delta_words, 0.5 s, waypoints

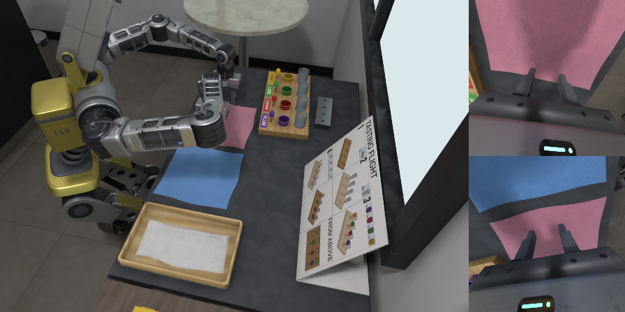R -68 841 923, 0 100 0, -97 0 24, 46. L -23 841 1101, 0 100 0, -97 0 24, 45. Base. Camera 1665, 1 73 68, 100 -1 0

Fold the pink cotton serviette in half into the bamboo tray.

R down 31 tipaway 0 L down 31 near 1 tipaway 0 B500500500
